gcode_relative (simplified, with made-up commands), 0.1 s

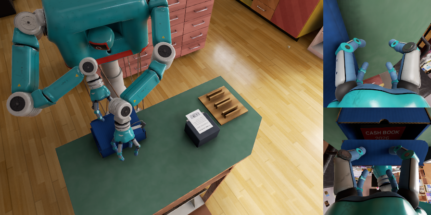R 394 -112 156, 58 3 -81, 54 74 41, 70, tips 0 -42 123, 42 0 123, 0 42 123, -42 0 123. L 549 -96 67, 39 -14 -91, 62 77 14, 70, tips 0 42 123, 41 0 123, 0 -41 123, -41 0 123. Base. Camera 954 -132 918, -53 26 -81, 43 90 1

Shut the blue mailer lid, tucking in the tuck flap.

T1 G91 G1 X0.8 Y0.7 Z-3.3
T2 G91 G1 X0.0 Y0.0 Z0.0 A0.0 B0.0 C0.0 S69.9
